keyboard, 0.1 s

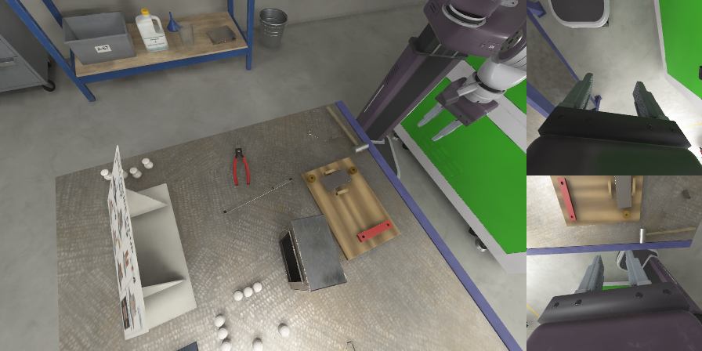R 487 423 369, 0 100 1, -50 0 87, 41. L 1072 546 457, 0 100 1, 98 0 -20, 73. Base. Camera 755, 8 89 44, 100 -9 0

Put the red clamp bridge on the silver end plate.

B 27 10 -0.8
